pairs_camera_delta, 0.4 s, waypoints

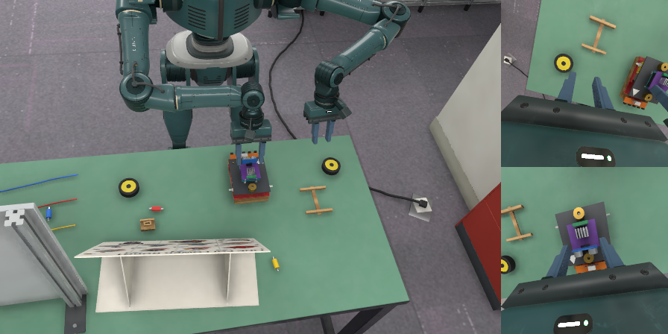R -2 -22 1326, -3 82 58, -98 8 -17, 55. L 211 -86 1337, 0 78 62, -96 17 -22, 32. Base. Camera 1194, 9 -55 -83

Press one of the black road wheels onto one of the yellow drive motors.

R: position x=+0 y=-9 z=-6 | L: position x=+3 y=+1 z=+4 rotation rx=-0.5 ry=+6.5 rz=+5.3 grip=+40 | base forward=+0 left=+0 turn_left=+0.0
